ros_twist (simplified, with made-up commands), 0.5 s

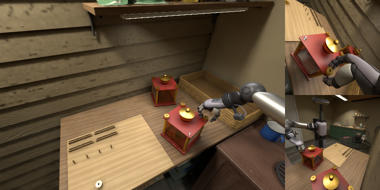R 527 -303 157, -2 -2 -100, 68 73 -3, 31, tips 13 18 104, 20 61 105, 5 62 105, -8 34 55. Base. Camera 137 -5 593, 79 -2 -61, -2 -100 0

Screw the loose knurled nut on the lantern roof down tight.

twist: {linear: {x: 0.003, y: 0.001, z: -0.001}, angular: {x: 0.01, y: 0.00, z: 1.48}}
gripper: {position: 0.022}
thumb: {thumb_x: 0.000, thumb_y: 0.008, thumb_z: 0.000}
index: {index_x: 0.000, index_y: -0.010, index_z: 0.000}
middle: {middle_x: 0.000, middle_y: -0.010, middle_z: 0.001}
ring: {ring_x: 0.000, ring_y: 0.000, ring_z: 0.000}
cmd_vel: {linear: {x: 0.000, y: 0.000}, angular: {z: 0.000}}
